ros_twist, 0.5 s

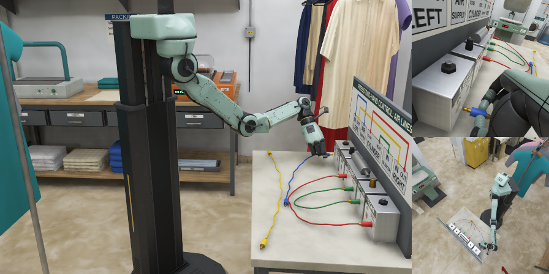R 419 565 35, 33 20 -92, 53 -85 0, 2, tips 22 41 128, 24 69 131, 8 54 76, -14 52 67. Base. Camera 1097 -962 707, -64 69 -34, 74 67 -2

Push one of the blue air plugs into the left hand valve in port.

twist: {linear: {x: 0.005, y: 0.007, z: -0.001}, angular: {x: 0.00, y: 0.00, z: -0.03}}
gripper: {position: 0.000}
thumb: {thumb_x: -0.001, thumb_y: -0.003, thumb_z: 0.001}
index: {index_x: -0.001, index_y: 0.000, index_z: 0.000}
middle: {middle_x: 0.000, middle_y: 0.001, middle_z: 0.000}
ring: {ring_x: 0.000, ring_y: 0.000, ring_z: 0.000}
cmd_vel: {linear: {x: 0.000, y: 0.000}, angular: {z: 0.000}}
